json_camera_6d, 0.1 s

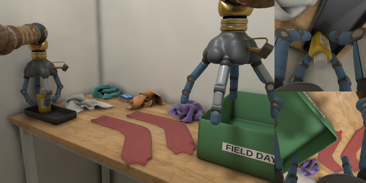R 227 33 589, 0 97 25, -85 -13 50, 195, tips 0 -110 179, 109 0 179, 0 109 179, -109 0 179. L -406 37 998, 0 97 25, 63 19 -76, 65, tips 0 42 179, 42 0 179, 0 -42 179, -43 0 179. Base. Camera 339, 0 -97 -25
{"right": {"position": [0.227, 0.033, 0.589], "rotation": [-0.519, 0.209, -0.829, -0.855, -0.128, 0.503], "gripper": 0.195, "thumb": [0.000, -0.110, 0.179], "index": [0.109, 0.000, 0.179], "middle": [0.000, 0.109, 0.179], "ring": [-0.109, 0.000, 0.179]}, "left": {"position": [-0.406, 0.037, 0.998], "rotation": [0.781, -0.154, 0.606, 0.625, 0.193, -0.756], "gripper": 0.065, "thumb": [0.000, 0.042, 0.179], "index": [0.042, 0.000, 0.179], "middle": [0.000, -0.042, 0.179], "ring": [-0.043, 0.000, 0.179]}, "base": [0.000, 0.000, 0.000]}

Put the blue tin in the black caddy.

{"right": {"position": [0.227, 0.033, 0.589], "rotation": [-0.519, 0.210, -0.829, -0.855, -0.127, 0.503], "gripper": 0.195, "thumb": [0.000, -0.110, 0.179], "index": [0.109, 0.000, 0.179], "middle": [0.000, 0.109, 0.179], "ring": [-0.109, 0.000, 0.179]}, "left": {"position": [-0.407, 0.029, 0.996], "rotation": [0.781, -0.154, 0.606, 0.625, 0.193, -0.756], "gripper": 0.065, "thumb": [0.000, 0.042, 0.179], "index": [0.043, 0.000, 0.179], "middle": [0.000, -0.042, 0.179], "ring": [-0.043, 0.000, 0.179]}, "base": [0.000, 0.000, 0.000]}
